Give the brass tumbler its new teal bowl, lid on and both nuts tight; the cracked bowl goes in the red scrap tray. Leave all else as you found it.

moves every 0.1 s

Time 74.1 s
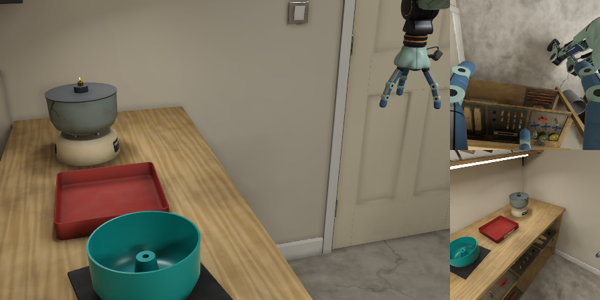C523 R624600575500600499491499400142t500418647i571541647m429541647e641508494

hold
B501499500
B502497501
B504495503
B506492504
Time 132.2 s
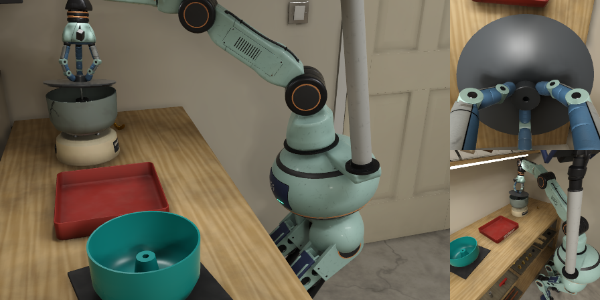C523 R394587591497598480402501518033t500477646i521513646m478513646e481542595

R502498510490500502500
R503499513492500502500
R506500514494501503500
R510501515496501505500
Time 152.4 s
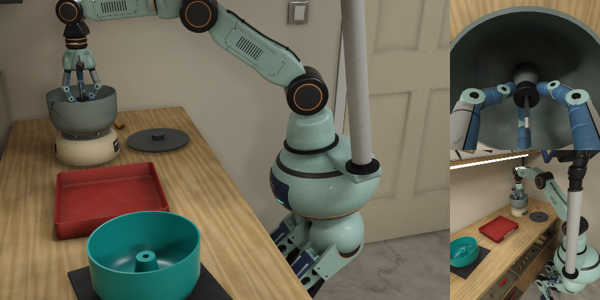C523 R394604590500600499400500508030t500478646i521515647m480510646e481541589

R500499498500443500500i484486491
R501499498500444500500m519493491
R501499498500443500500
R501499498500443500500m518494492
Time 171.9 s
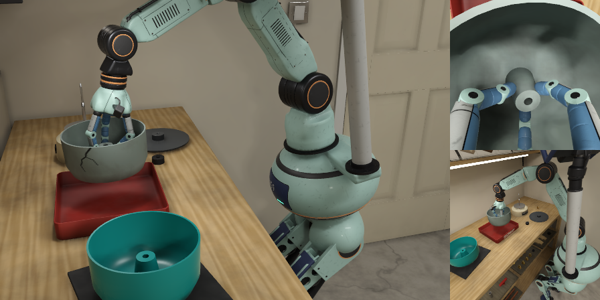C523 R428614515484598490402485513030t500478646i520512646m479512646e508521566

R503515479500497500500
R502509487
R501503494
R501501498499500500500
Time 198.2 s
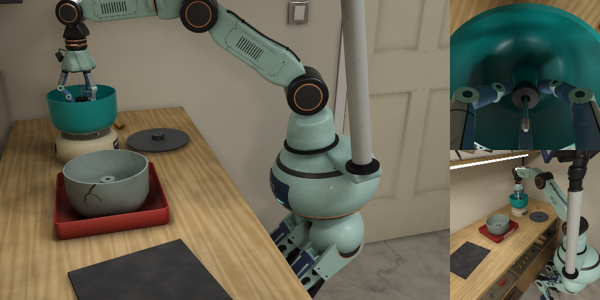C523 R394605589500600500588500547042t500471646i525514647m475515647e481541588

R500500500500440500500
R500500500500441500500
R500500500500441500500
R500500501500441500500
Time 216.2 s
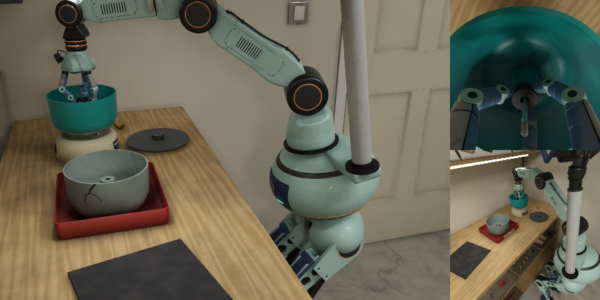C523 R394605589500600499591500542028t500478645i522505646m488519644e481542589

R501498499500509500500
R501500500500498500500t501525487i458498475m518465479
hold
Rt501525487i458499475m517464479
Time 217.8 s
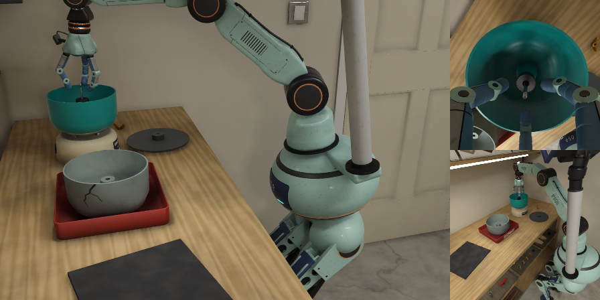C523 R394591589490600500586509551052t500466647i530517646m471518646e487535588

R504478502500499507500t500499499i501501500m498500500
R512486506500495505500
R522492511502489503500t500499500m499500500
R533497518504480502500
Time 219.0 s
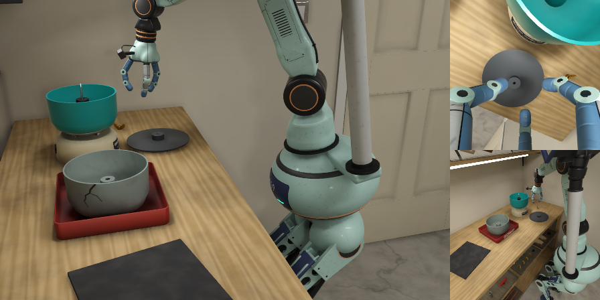C523 R434602610485599500465495594054t500465647i531518646m470518646e522510590

R521546512506452494500
R517546509505457493500
R513545507504463493500
R508538505502473494500
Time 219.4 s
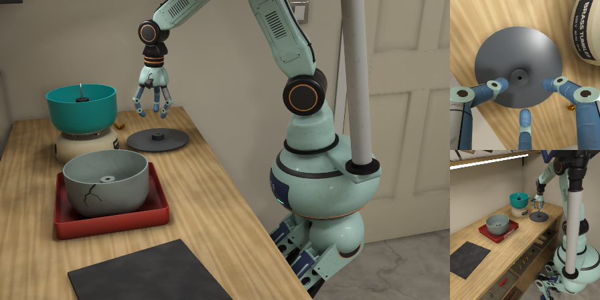C523 R442624615496600500412496548054t500465647i531518646m470518646e516513593

R506531504501480495500
R504521503500488496500
R503513501500493497500
R501506500
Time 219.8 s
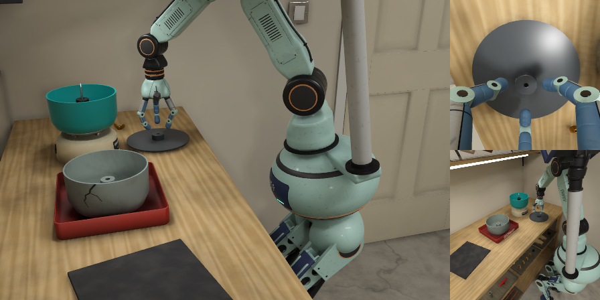C523 R444633616501600500406501533054t500465647i531518646m470518646e509516595

hold
hold
R500506500
R500513500t500505500i496498500m504497500
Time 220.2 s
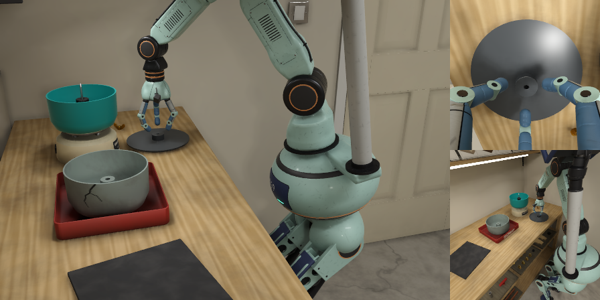C523 R444634616501600500406501533054t500465647i531518646m470518646e508517595

R500517499
R500517499t500505500
R500514500t500505500i497498500m504498500
R500509500t500505500i497498500m504498500
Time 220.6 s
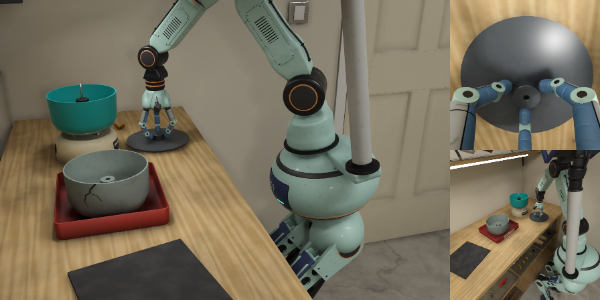C523 R444641616501600500406501533043t500472647i526515646m475515646e505519596

R500504500t500505500i497498500m504498500
Rt500505500i497498500m500500501
Rt500505500i497498500m499500500
Rt500501500i500500501m501499500
Rt500509496i488493495m514492494
Rt500518491i477487488m525486487
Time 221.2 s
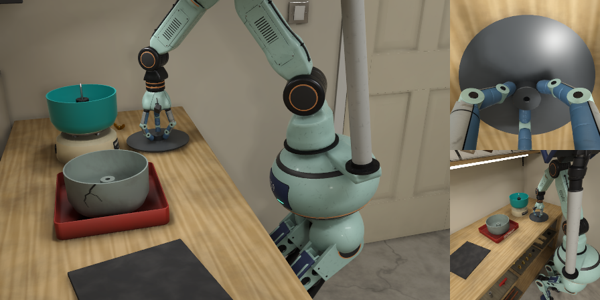C523 R444642616501600500406501533035t500477646i523513646m477513646e504520596

Rt500522489i473485484m528484484
R500500500t500517492i478488489m522487489
R500499500
R500492500
R500483500i478489489
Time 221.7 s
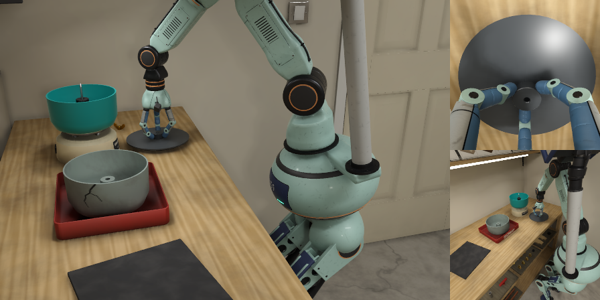C523 R444640616501600500406501533033t500479646i523512646m477513646e505519596

R500471500
R499460500t500517492i477488488m524487487
R499449500t500519490i474486485m527485484
R499442499500500501500t500522489i471485483m530483482
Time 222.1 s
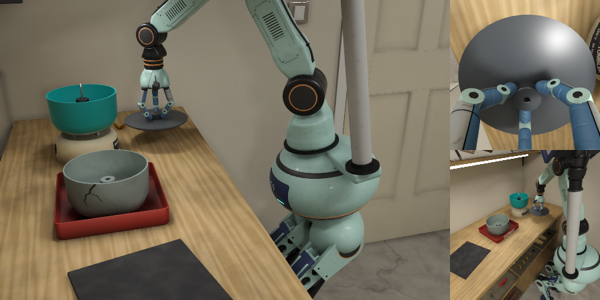C523 R443621616500600500406500533033t500479646i523512646m477513646e513514594

R499441499t500523488i470484482m531483481
R498443499
R495451498499500501500t500522488
R491459496498500503500
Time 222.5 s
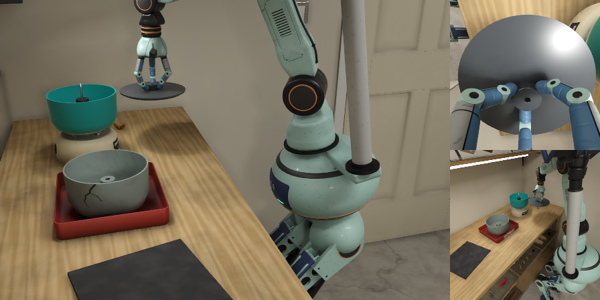C523 R442598615498600499406498533032t500479645i523512646m478513646e522510591

R485468493496500506500
R481477490495500508500
R475486487494500511500
R470494485493500512500
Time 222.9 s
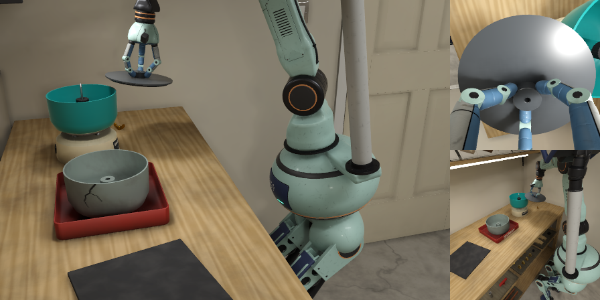C523 R432589610485598491407488534032t500479645i523512646m478513646e524509591

R462498484491500512500m531482481
R455499485489500511500i469485481
R453499490487499506500
R452499493487498501500
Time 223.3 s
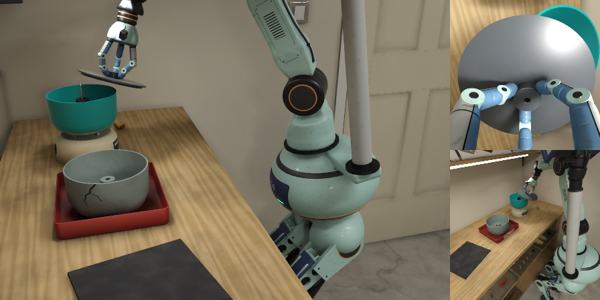C523 R413588604475593475408484535032t500479645i522513646m477513646e514514594

R454498491489498494500
R459496486493498489500
R468496483497498488500
R477498483500498490500
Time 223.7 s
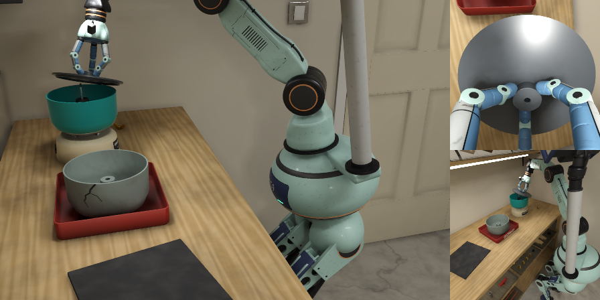C523 R398586597490594467406502533032t500479645i522513646m477513646e491531600

R486499484502499493500
R492499486504500495500
R495499486505500497500
R497499487504500499500
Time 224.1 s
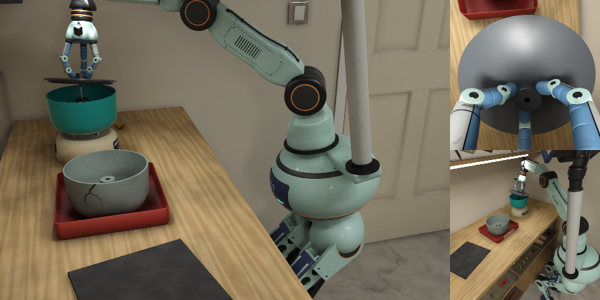C523 R394586591497596473406506533032t500479645i522513646m477513646e482541598

R498499493502500500500
hold
hold
hold
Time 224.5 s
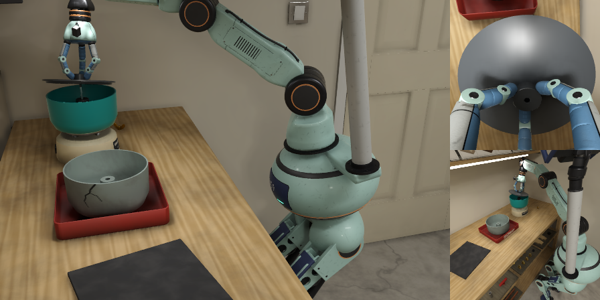C523 R394586590497597474406506533032t500479645i522513646m477513646e481542597

hold
R502500499501500500500
R503502499502500500500
R502502499503500500500
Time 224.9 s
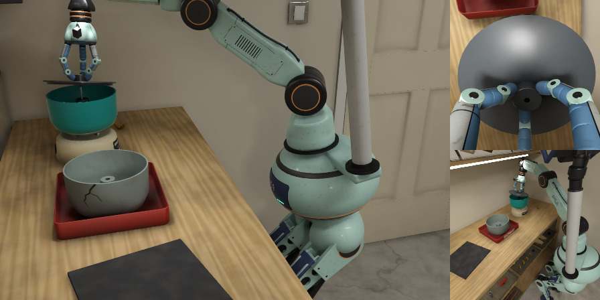C523 R395587590497597476406505533032t500479645i522513646m477513646e482541596

R501502499503500500500
R500502499503500499500
R500502499504500499500t500521489i469485481m532483480
R499502498505500499500
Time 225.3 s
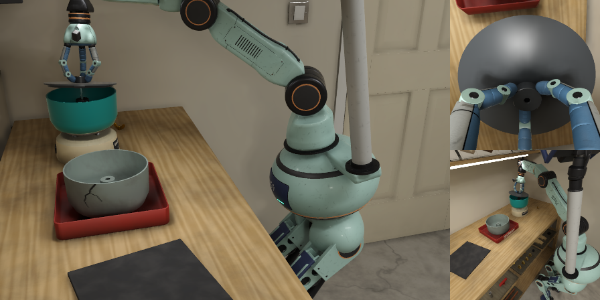C523 R395588590498598480406505533032t500479645i522513646m477513646e482541594

R500502498506500499500
R500503498507500499500
R500503497508500499500
R500503497509499499500
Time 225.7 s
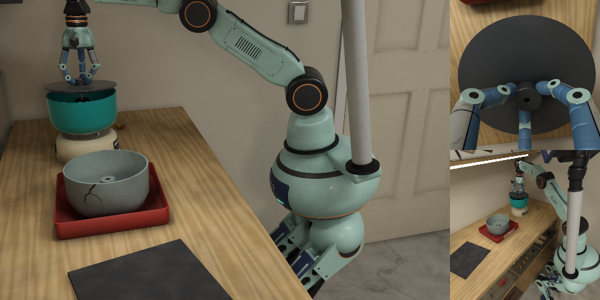C523 R395590589499600492406502533032t500479645i522513646m477513646e481542591

R500503498508500499500
R500504498506500499500
R500505499
R500505499501500500500
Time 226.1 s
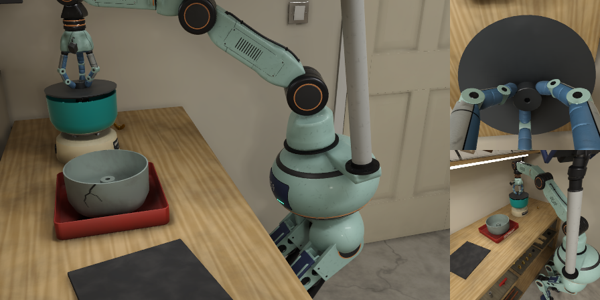C523 R395592589501600499406501533032t500479645i522513646m477513646e480543589

R500505500501500500500
R500505500
R500505500
R501505500
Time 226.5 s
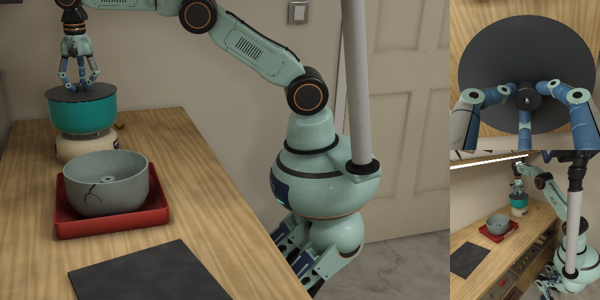C523 R395594589501600500406500533032t500479645i522513646m477513646e481542588

R501505500
R500504500i469485480m532484480
hold
R500499500
hold
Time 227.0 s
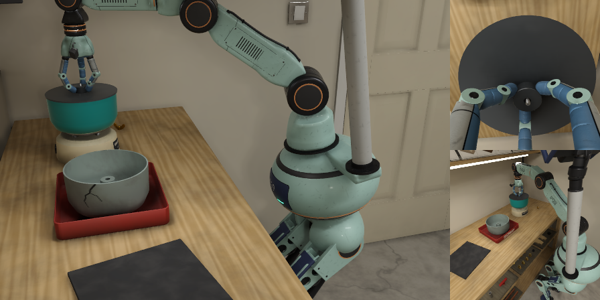C523 R395595589500600500406500533032t500480645i522513645m477513646e481542588

R500500500
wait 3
Rt500512495i481491491m519491491
Rt500501500i498499500m502499500
Rt500498500i501501500m499501500
R500500500t500496500i503502500m497502500
Rt500489500i507504500m493504500
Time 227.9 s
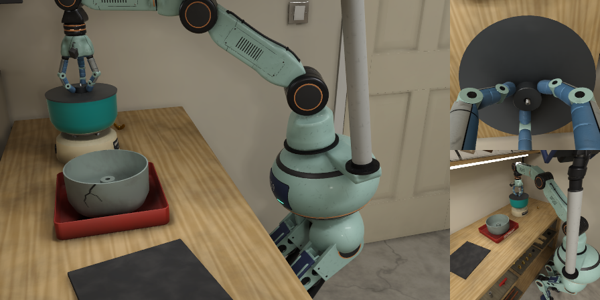C523 R395594589500600500406500533038t500477646i524514646m475515646e481542588

Rt500488500i509505500m492504500
Ri505503500m496502500
Rt500496500i501501500
Rt500499501
hold
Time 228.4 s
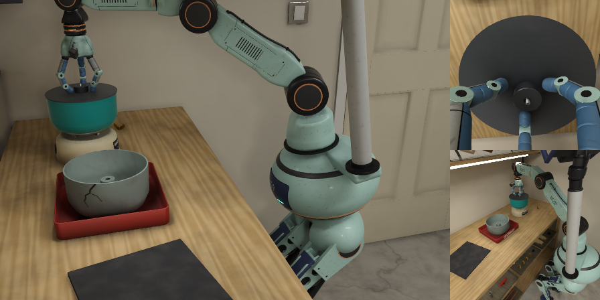C523 R395595589500600500406500533055t500465646i530518646m469518646e481542588

R500497500500500502500
R499490501500500507500
R500485503499500511500
R501482504499500511500
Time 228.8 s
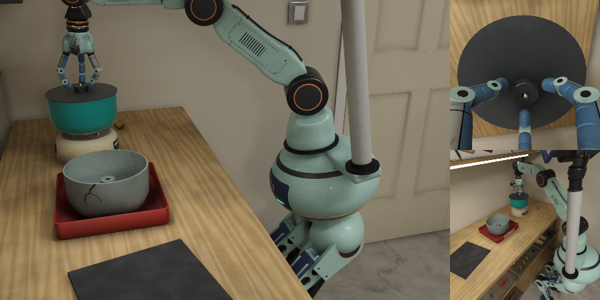C523 R394591589492600500406492533054t500465647i530518646m469518646e486535588

R502484509500497508500t500503499i498499500m503499499
R504490518501492505500t500506498i494496498m507496498
R506496532503484503500t500502500i499499500m502499500
R508500544505474501500t500498501i501500501m499500501
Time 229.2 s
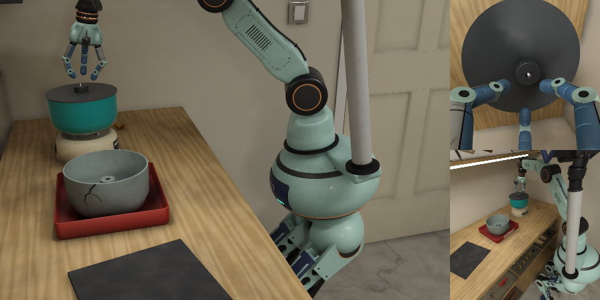C523 R396586597483598499404483521046t500469646i527516645m474516645e493528591

R510504552507464500500t500497501
R510509554508456500500
R510515553509451499500
R509523549509450499500
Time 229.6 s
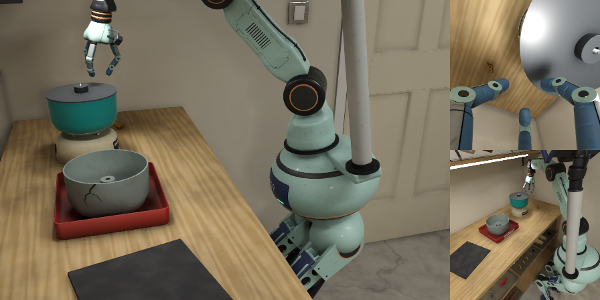C523 R399589617482598499407483467051t500466647i529517647m471516647e495527599

R508529541509450498500
R507535533509450498500
R505541529508450496500
R504543526507451494500
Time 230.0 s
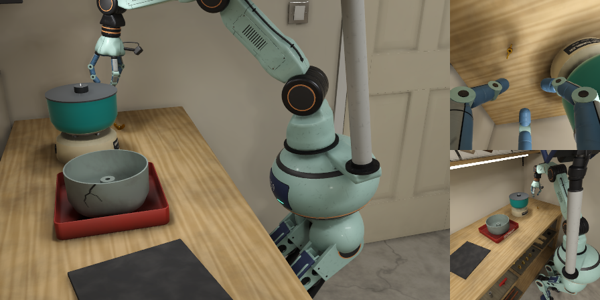C523 R403605636487599499463494407051t500466647i529517647m471516647e492531606

R503546522506453493500
R502548517504457494500
R502545511503464495500
R502540507502472496500
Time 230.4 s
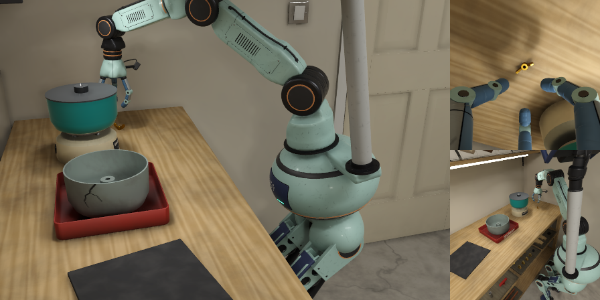C523 R404625643496600499525500403051t500466647i529517647m471516647e485541612

R501531504501481497500
R500521502500488498500
R500513501500494499500
hold
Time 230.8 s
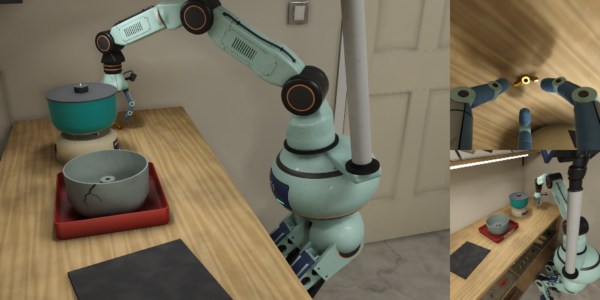C523 R404635645500600499544499410051t500466647i529517647m471516647e481546613

hold
R500499500500500500500
hold
hold
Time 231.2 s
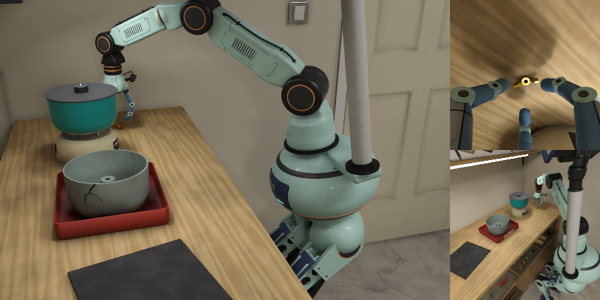C523 R404636645500600499545499411051t500466647i529517647m471516647e481547613

R502506501500492500500t500501500i498499500m502499500
R504513501500484500500t500505499i494496498m506497498
R504518501500482500500t500505500i496498500m504498500
R502518500500484500500t500505500i496498500m504498500
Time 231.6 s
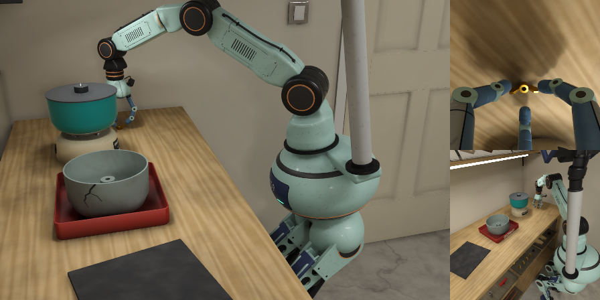C523 R406640645500600499560499420043t500470646i525514646m475514646e481547614

R501514500500491500500t500504501i497499501
R500510500t500504500i496498500m503498500
R500505500t500505500i496498500m504498500
Rt500505500i496497500
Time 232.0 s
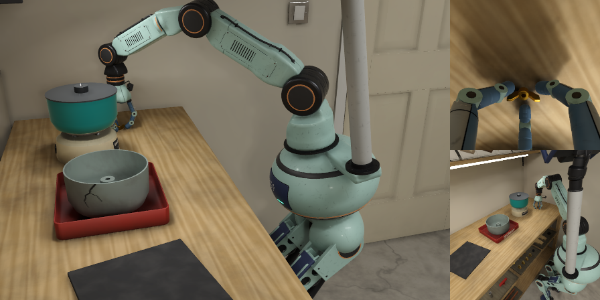C523 R406645645500600499566499425033t500476647i521512646m478513646e480549614

Rt500505500i496498500m504498500
Rt500505500i496498500m504498500
Rt500505500i496498500m504498500
Rt500505500i496498500m504498500
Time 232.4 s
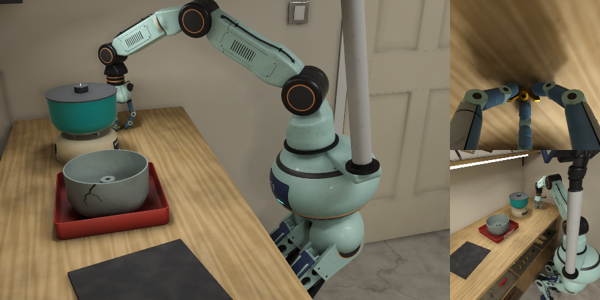C523 R406645645500600499566499425024t500481647i517510647m482511646e480549614

Rt500505500i496497500m504498500
Rt500505500i496497500m504498500
Rt500505500i496497500m504498500
Rt500503500i496498500m504497500
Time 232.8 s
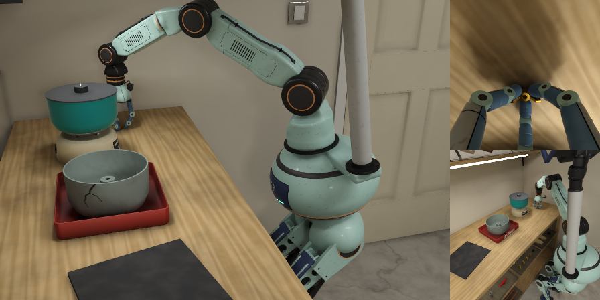C523 R406645645500600499566500425015t500486647i513507647m486509647e480549614

R500501500t500500499i495498500m499500500
Ri495498499
R500500500t500502499i498499499m502498499
R499494500t500507498i495497497m509495496
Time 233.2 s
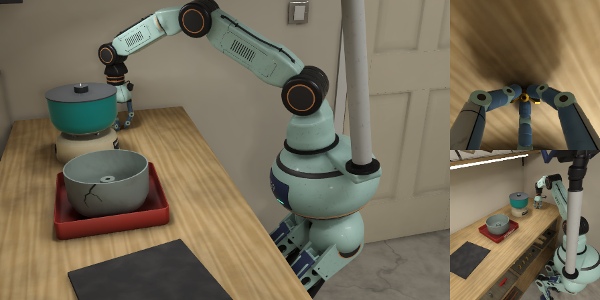C523 R406645645500600499566499425013t500486647i511506647m485509647e480549614

R499485500500499500500t500511496i491495494m514492493
R500473499500496500500t500509496i491495495m512493494
R500463497500493500500m511492494
R499452494500489500500
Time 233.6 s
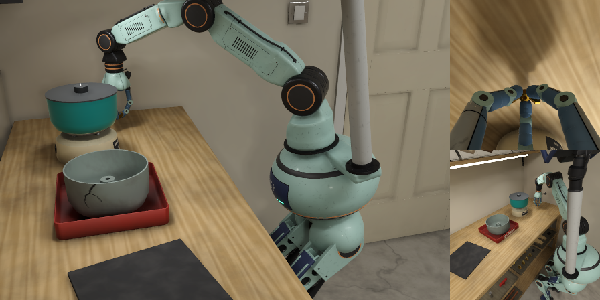C523 R406631644500600499572500430010t500488647i510505646m486509647e482545613

R498446491500485500500
R497444485500484500500t500508496m512492494
R495443480500484500500t500510495i490495494m513491492
R494447475500487499500t500511495i488494494m514490492
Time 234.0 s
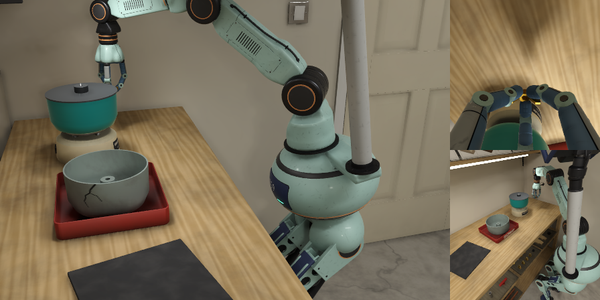C523 R404607637499600500586500449010t500488647i510505646m487509647e486538609

R494451471500491499500i488494493m515489491
R493458464500492499500
R492468461500492500500t500511494
R491480462500493500500
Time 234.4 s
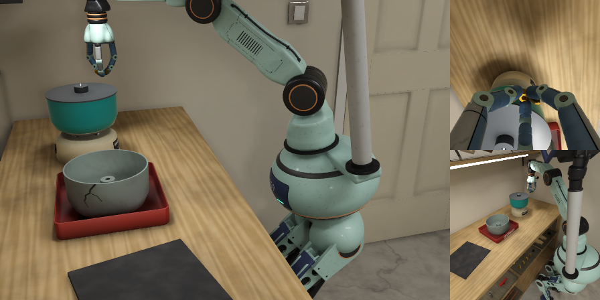C523 R401590621500600500592500460010t500488647i509505646m487508647e486537603

R491488464499493500500
R493495469499494500500
R494497473500494500500
R495498475500495500500
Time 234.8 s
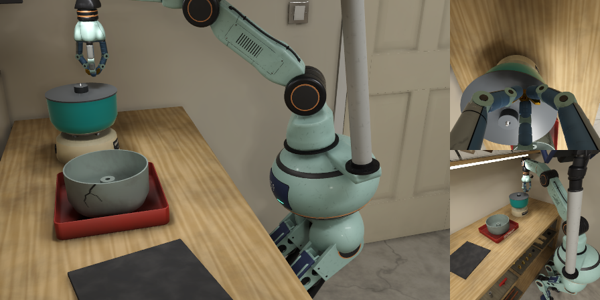C523 R398588608500600500595500469010t500488646i509505646m486508647e484539598

R495500475499495500500
R494500475499495500500
R494500474500495500500
R494500474500495500500
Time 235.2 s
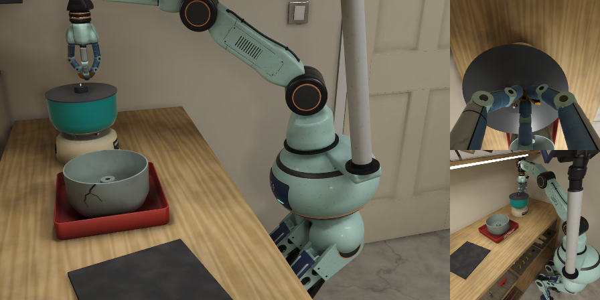C523 R396588597500600500597500476010t500488646i509505646m486508647e481541593

R495500476500495500500
R496500480499496500500
R497500484499497500500
R498500492
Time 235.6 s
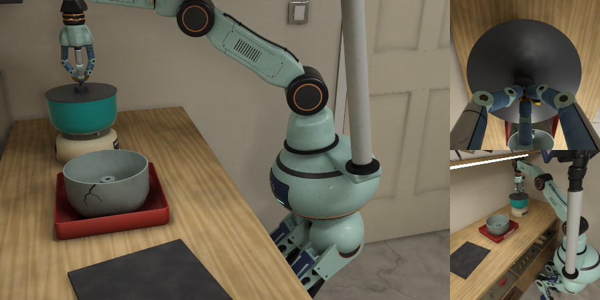C523 R394588589500600499598500481010t500488646i509505646m486508647e479544589

hold
R500500500
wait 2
R500500502t499511495i489495494m514489491
R499500504
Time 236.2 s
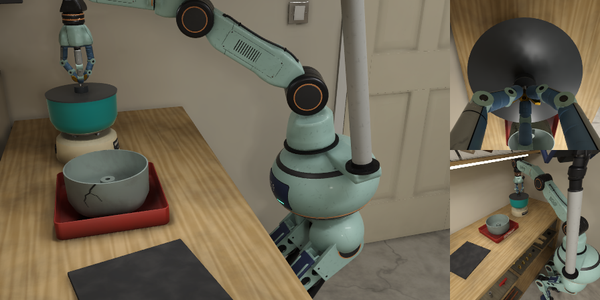C523 R394588589500600499598500481010t500488646i509505646m486508647e479545589

R499501503
R499503501
R500503500
hold
